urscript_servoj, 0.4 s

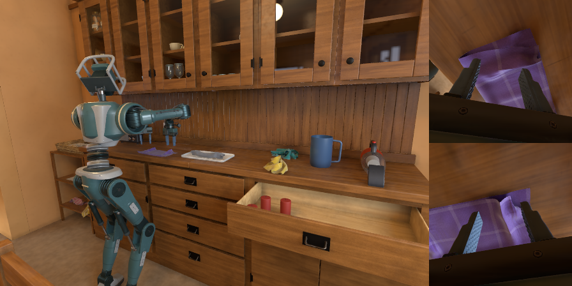R joints 95 28 -101 91 -86 80 65, 487 -99 252, 0 0 -100, -4 -100 0, 56. L joints 81 35 -82 104 83 -94 -62, 441 117 256, 1 -1 -100, 76 -65 1, 56. Torso joints 437. Base. Camera -851 -1266 599, 85 50 -20, 50 -87 -3
servoj([1.6528, 0.4803, -1.7695, 1.5900, -1.5018, 1.4043, 1.1394]) # right
rq_move(125) # right
servoj([1.4057, 0.6071, -1.4391, 1.8204, 1.4456, -1.6329, -1.0835]) # left
rq_move(126) # left
set_torso([0.437])
set_base([0.000, 0.000, 0.0000])

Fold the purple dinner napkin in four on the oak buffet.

servoj([1.6490, 0.4582, -1.7674, 1.5726, -1.5018, 1.4040, 1.1477]) # right
servoj([1.3865, 0.6354, -1.4215, 1.8970, 1.4371, -1.6484, -0.7452]) # left
set_base([0.000, 0.000, -0.0001])
